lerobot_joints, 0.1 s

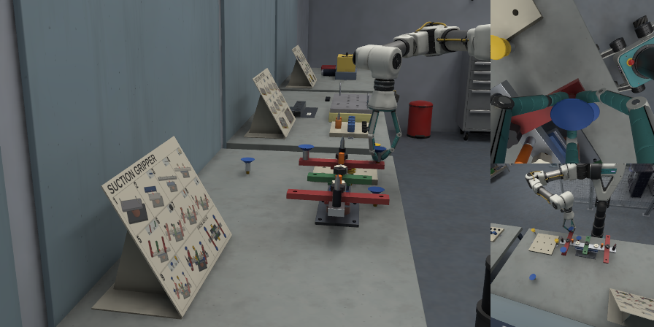R joints 86 70 -94 126 -97 83 117, 360 -241 138, 2 1 -100, -50 87 0, 12, tips 0 -12 199, 10 6 198, -12 6 198. Torso joints 446. Base. Camera 455 1519 603, 17 -95 -27, -98 -18 0
{"j1.pos": 85.6, "j2.pos": 69.9, "j3.pos": -93.7, "j4.pos": 125.7, "j5.pos": -97.0, "j6.pos": 83.2, "j7.pos": 116.6, "grip.pos": 7, "thumb_x.pos": 0.0, "thumb_y.pos": -12.0, "thumb_z.pos": 198.5, "index_x.pos": 10.4, "index_y.pos": 6.1, "index_z.pos": 198.3, "middle_x.pos": -11.9, "middle_y.pos": 6.3, "middle_z.pos": 198.5, "t1.pos": 445.8, "forward.pos": 0.0, "left.pos": 0.0, "turn_left.pos": 0.0}

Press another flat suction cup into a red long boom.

{"j1.pos": 84.3, "j2.pos": 69.6, "j3.pos": -94.3, "j4.pos": 125.4, "j5.pos": -98.4, "j6.pos": 82.0, "j7.pos": 116.8, "grip.pos": 0, "thumb_x.pos": 0.0, "thumb_y.pos": 4.3, "thumb_z.pos": 192.6, "index_x.pos": -10.0, "index_y.pos": -4.6, "index_z.pos": 189.3, "middle_x.pos": 9.5, "middle_y.pos": -6.8, "middle_z.pos": 188.5, "t1.pos": 445.8, "forward.pos": 0.0, "left.pos": 0.0, "turn_left.pos": 0.0}
